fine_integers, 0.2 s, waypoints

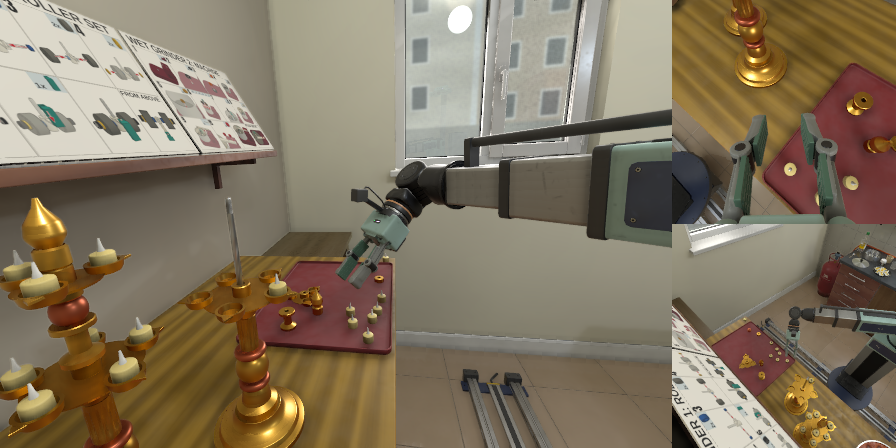R 554 -400 167, 57 48 -67, 65 -76 0, 35. Camera 474 121 403, 19 -95 -25, -98 -18 -6
55430,-40003,16746,-24730,-9109,-11071,3458

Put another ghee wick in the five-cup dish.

53573,-46115,12821,-24801,-9110,-11011,3458
